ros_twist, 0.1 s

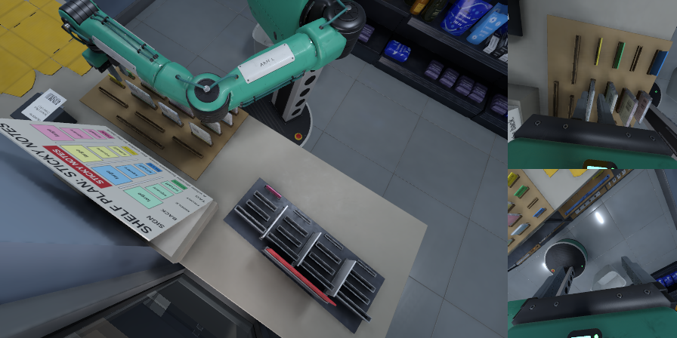R 378 -441 339, 0 1 -100, 0 -100 -1, 110. L 645 -70 119, -1 0 -100, -90 -43 1, 19. Base. Camera 591 595 795, -23 -24 -94, -86 51 8

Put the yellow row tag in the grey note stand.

right_twist: {linear: {x: 0.000, y: 0.000, z: 0.000}, angular: {x: 0.00, y: 0.00, z: 0.00}}
right_gripper: {position: 0.110}
left_twist: {linear: {x: 0.088, y: -0.198, z: -0.019}, angular: {x: 0.00, y: 0.02, z: 0.02}}
left_gripper: {position: 0.019}
cmd_vel: {linear: {x: 0.000, y: 0.000}, angular: {z: 0.00}}
